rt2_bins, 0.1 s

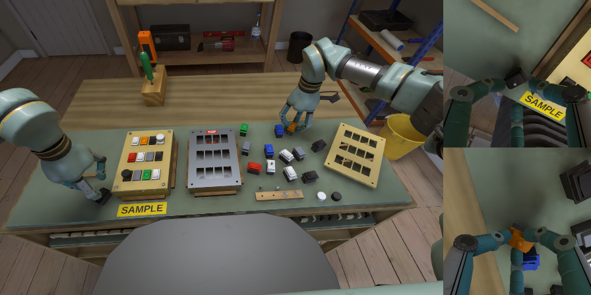R 587 -284 56, 0 0 -100, -79 61 0, 20, tips 0 -17 145, 16 9 146, -16 9 146. L 374 302 95, 0 0 -100, 89 -46 1, 38, tips 0 27 147, 23 -13 146, -23 -14 147. Base. Head -4 52. Camera 101 -5 577, 61 -4 -79, -7 -100 0

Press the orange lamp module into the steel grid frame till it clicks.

0 127 130 142 128 128 128 245 128 128 128 128 128 128 128 128 128 128 128 128 128 128 128 186 128 128 128 128 128 128 128 128 128 128 128 128 128 128
